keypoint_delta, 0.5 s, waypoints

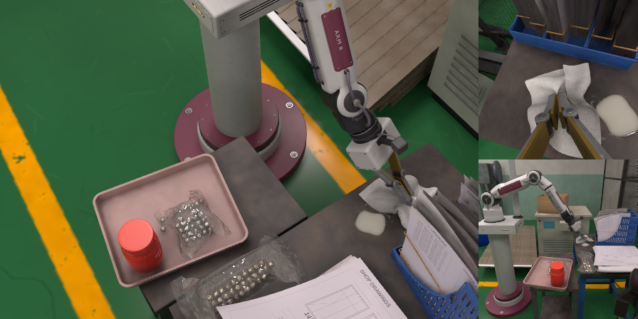R 289 1206 646, 50 79 -35, -58 0 -82, 2. Camera 1233, -5 85 52, 100 5 0

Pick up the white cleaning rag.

R464430478491500485493500494
